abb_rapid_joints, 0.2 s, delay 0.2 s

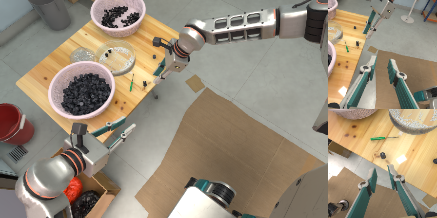R joints 46 62 -66 91 -118 48 -29, 587 -396 628, 36 30 -88, 65 -76 0, 27. L joints 31 2 -36 95 -146 87 107, 499 -135 767, 0 -84 -54, -100 0 0, 28. Torso joints 223. Camera 275 -33 1383, 24 -32 -92, -79 -61 0
T_ROB_R: MoveAbsJ [46.4,62.4,-66.1,91.4,-117.5,48.2,-29.3], vmax, fine, tool0;
T_ROB_R: g_MoveTo 27.3;
T_ROB_L: MoveAbsJ [30.7,2.1,-36.1,94.8,-146.4,86.8,106.6], vmax, fine, tool0;
T_ROB_L: g_MoveTo 27.8;
Set_torso [222.7];

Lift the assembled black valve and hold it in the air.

T_ROB_R: MoveAbsJ [51.8,52.4,-70.2,80.2,-123.1,56.6,-30.7], vmax, fine, tool0;
